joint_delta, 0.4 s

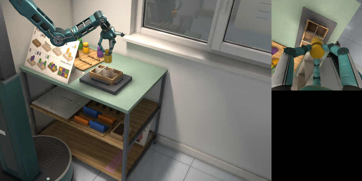R joints 52 31 90 25 -89 147, 427 -369 1051, 0 0 -100, -98 20 0, 36, tips 0 -26 152, 23 14 152, -23 13 152. Torso joints 812. Base. Camera -911 -1135 1795, 77 32 -56, 42 -90 6

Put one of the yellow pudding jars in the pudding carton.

R527498450468569525485t500519491i477486488m521488488 B500500500
